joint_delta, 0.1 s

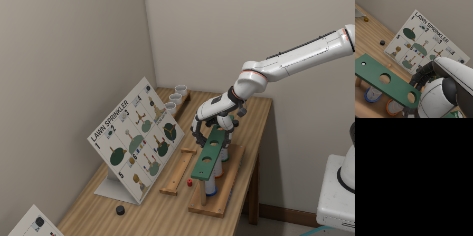R joints -16 -10 123 -24 37 12, 548 133 170, 0 -2 -100, 100 8 -1, 52, tips 21 29 177, 34 103 178, 9 103 178, -15 60 79, -31 60 72. Torso joints 431. Base. Camera 147 1163 1046, 38 -73 -57, -91 -40 -9

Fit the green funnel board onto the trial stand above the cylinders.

R499504505498490508485t500525495i499489498m500488497r500500499l501500500 B500500500
